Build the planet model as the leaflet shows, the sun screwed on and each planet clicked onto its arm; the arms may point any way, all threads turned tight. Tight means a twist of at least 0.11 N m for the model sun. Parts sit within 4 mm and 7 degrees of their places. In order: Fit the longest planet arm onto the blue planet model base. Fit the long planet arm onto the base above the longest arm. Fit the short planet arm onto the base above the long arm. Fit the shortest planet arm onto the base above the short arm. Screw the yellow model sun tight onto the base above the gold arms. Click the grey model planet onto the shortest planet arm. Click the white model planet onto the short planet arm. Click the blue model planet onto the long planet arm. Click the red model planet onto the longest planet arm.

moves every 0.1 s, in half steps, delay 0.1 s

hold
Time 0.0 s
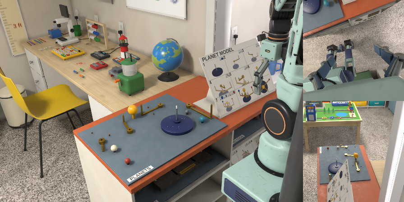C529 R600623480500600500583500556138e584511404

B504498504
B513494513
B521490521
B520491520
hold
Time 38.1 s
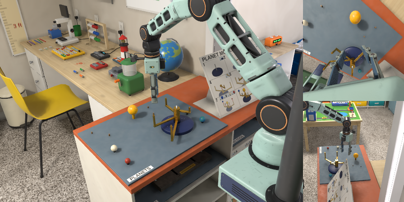C529 R491647527500600500503500600062e535541460

R415518536501470502500
R420524533501470502500
R433530527501474502500
R452530520502480504500
R473522513504488503500
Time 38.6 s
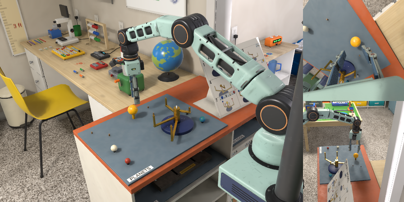C529 R469652535501600499475501597062e523564470

R489514505
R496506502
hold
hold
hold
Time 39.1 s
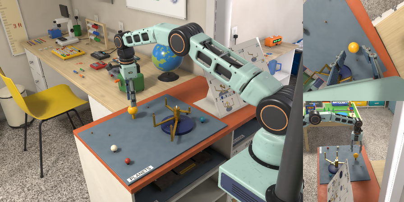C529 R465656537500600501470500595062e522569471

R500516500
R501532502
R499542503
R499542503
R498538501
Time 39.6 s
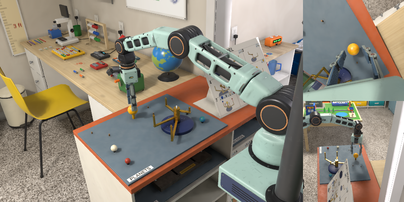C529 R466663537500600500470500595062e521571472

R500530500
R500518500
R500508500498500501500
hold
hold
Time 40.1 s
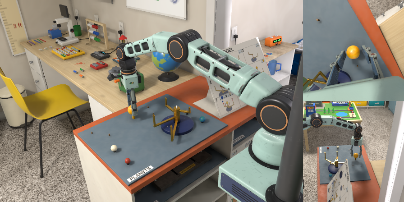C529 R465669538500600500470500595062e520575473

hold
R500500500500500500472
hold
hold
hold
hold
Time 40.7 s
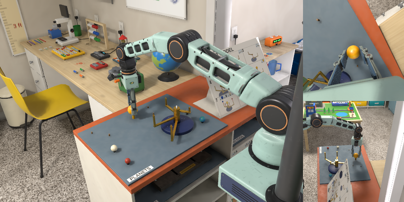C529 R465669537500600500470500595044e521575473

hold
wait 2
R500482500500498500500
R505464497500494500500
R530442485500482500500
R558432473500470500500
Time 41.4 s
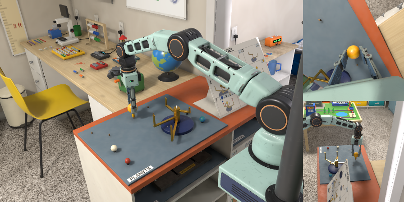C529 R466665537500600500468500595043e521573473

R577434466500466500500
R586444462500464500500
R590452460499462498500
R593454458499462498500e560418459
R591458459499464498500
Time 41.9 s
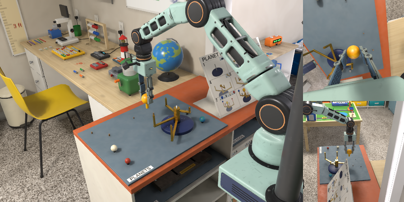C529 R486649528499600501440499580043e537543464

R590460460499466498500
R575468467498470496500
R559478475498476496500
R537490484497486499500
R521498492
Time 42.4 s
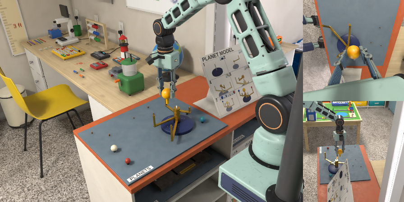C529 R508639518500600501419499559043e552528454

R508500498499498498500
hold
hold
hold
R502500499
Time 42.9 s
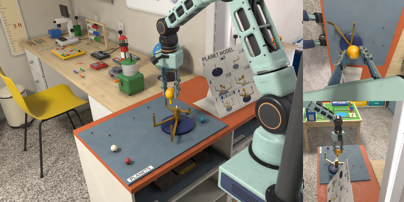C529 R511639517500600500417500556043e553527453

R506502499
R511502499
R513500500
R513500498
R511502499
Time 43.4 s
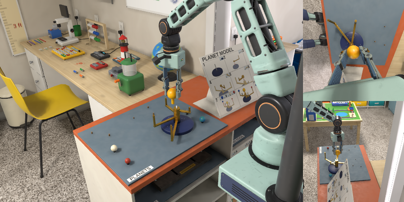C529 R513639517500600500418500557043e554526453

R511502499
R511502499
R511502499
R509504500
R506508499
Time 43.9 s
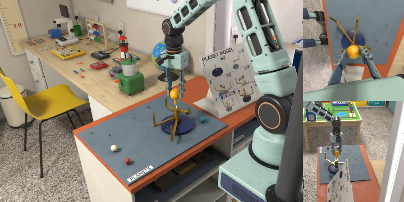C529 R516640516500600500418500557043e556525452

R504510498
R502510499
R500510500
R498510501
R500510500
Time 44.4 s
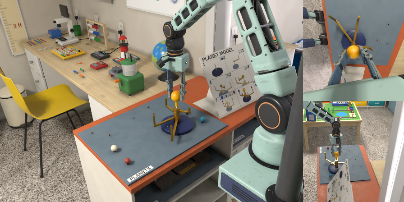C529 R516643516500600500418500557043e556526453

R500508500
R500508500
hold
R500500500
hold
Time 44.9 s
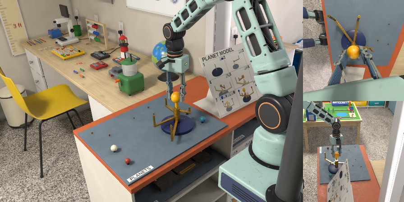C529 R516644516500600500418500557043e555526454

hold
hold
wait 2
R502500499500512500500
R502500499500548500500
R502502499500580500500
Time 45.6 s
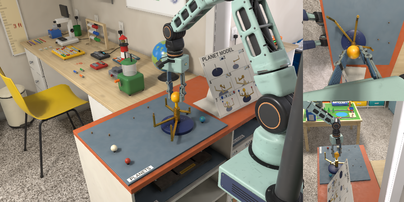C529 R516644516500600500423500563043e555526453

R500502500500594500500
R500504500500592500500
R500504500500592500500
R500502500500594500500
R500502500500594500500
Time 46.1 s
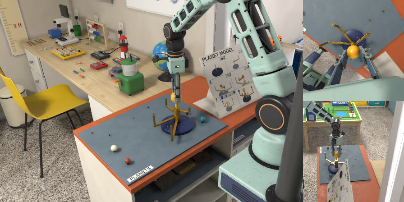C529 R516644516500600500499500600043e551526451

R500502500500594500500
R500504500499592498500
R500502500499594498500
R500502500500594500500
R500502500500594500500
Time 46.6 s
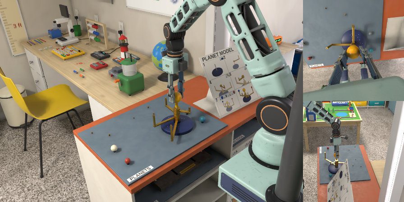C529 R516644516500600500578500563043e546527448

R500502500500592500500
R500502500500594500500
R500502500500594500500
R500502500500596500500
R500502500498594501500
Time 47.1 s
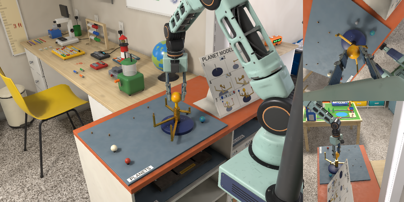C529 R516644516500600501598500479043e540528445

R500502500498594501500
R502502499499594498500
R502502499499594498500
R502504499499594498500
R502502499499594498500
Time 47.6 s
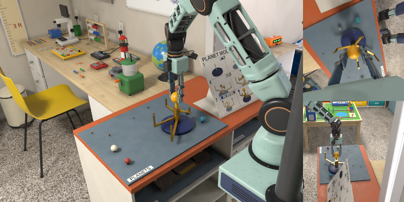C529 R516644516499600500545501411043e535530442

R502502499499594498500
R501502497497594499500
R501504497497590499500
R501504497497558499500
hold
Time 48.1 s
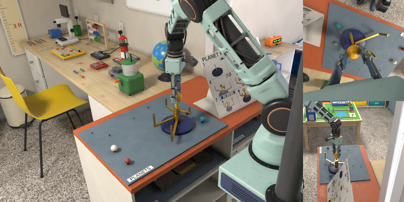C529 R516644516500600501463501407043e528533438

R501502497497502499500
hold
R501504497497498499514
hold
R500502500
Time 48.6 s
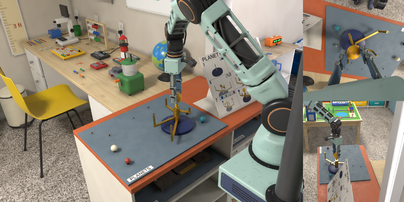C529 R517644516500600500459500409049e527533438

R499498503500500500500
R500498500500496500500
R500500500500460500500
R500500500501418502500
R501500502501398502500
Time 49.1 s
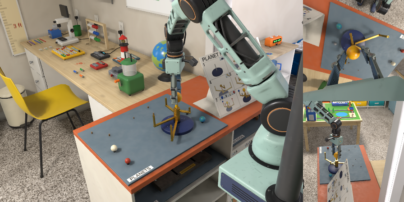C529 R516644516500600500479500402057e528533439

R500498500500394500500
R500500500500394500500
R500500500500394500500
R500500500500394500500
R498498501500394500500
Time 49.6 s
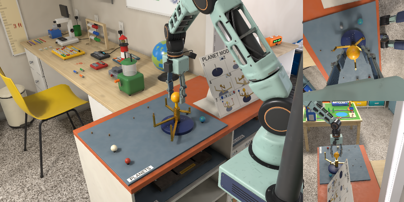C529 R517644516500600500572500430057e536529443

R500498500500398500500
R500500500498394501500
R500500500498394501500
R500500500501396502500e518496509
R500500500501394502500
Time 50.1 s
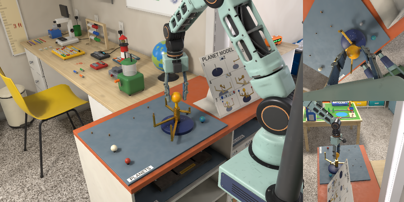C529 R516644516500600500597500523057e543527447

R500500500500396500500
R501500502500394500500
R500498500500394500500
R500498500500392500500
R500500500500394500500
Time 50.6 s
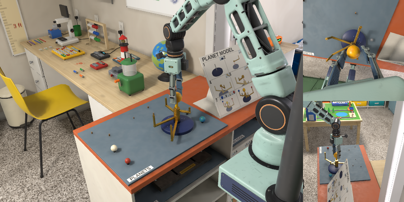C529 R516644516500600500533500595057e549526450

R500500500500396500500
R500500500500394500500
R500500500501394502500
R500500500501396502500
R502500499500396500500
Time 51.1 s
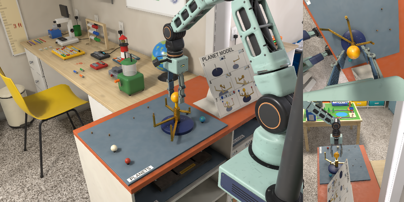C529 R516644516500600500438500579057e555526453

R500500500500394500500
R500500500500396500500
R500500500500400500500
R500500500500434500500
hold
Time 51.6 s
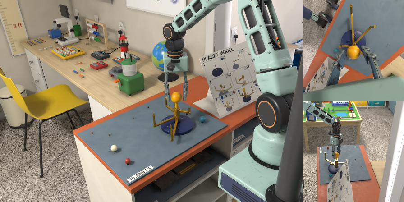C529 R516644516500600500400500496057e561527457

hold
R500500500500500500477
hold
hold
hold
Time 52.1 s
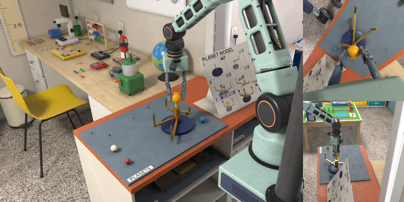C529 R516644516500600500400500491044e561527457

hold
hold
R500500500500546500500
R500502500500590500500
R500502500500606500500e474496484
R500502500500604500500
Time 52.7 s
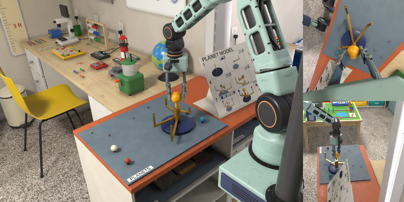C529 R516644516500600500403500524043e559527456

R500502500500604500500
R500502500500604500500
R500502500500606500500
R500502500500606500500
R500502500500606500500
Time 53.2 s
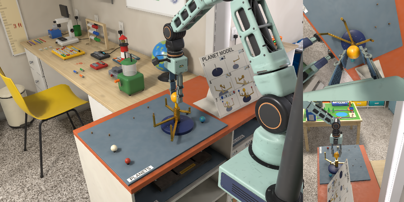C529 R516644516500600500468500595043e553526452

R500502500500606500500
R500502500500604500500
R500502500498606501500
R500502500498608501500
R500502500498606501500e471506486
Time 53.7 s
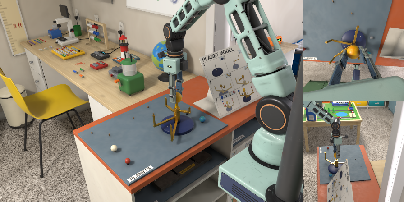C529 R516644516500600501563500578043e548526449

R499502498498606501500
R499502498498604501500
R499502498498604501500
R499504498500604500500
R499504498500606500500
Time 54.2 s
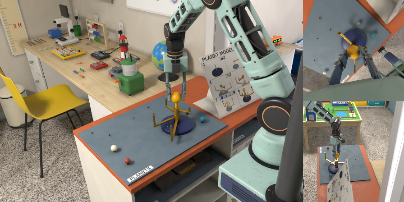C529 R516644516500600500599500489043e541528445

R499504498498604501500
R499504498498606501500
R499504498499604498500
R499504498499606498500
R499504498499606498500
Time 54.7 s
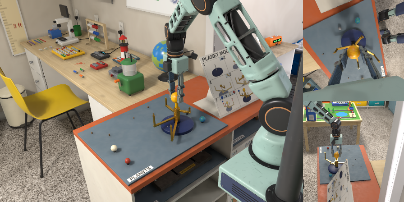C529 R516644516500600500544500410043e534530442

R499504498499606498500
R499504498497598499500
R499504498498560501500
R499504498500522500500
hold
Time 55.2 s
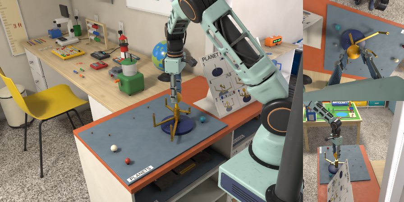C529 R516644516500600501460501408043e527533438

hold
R500500500500500500500
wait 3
R500500500500500500514
hold
hold
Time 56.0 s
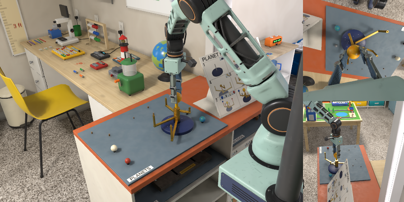C529 R516644516500600501458501409045e527533438

hold
R500500500500496500500
R500502500498462501500
R500504500498420501500
R500502500500398500500
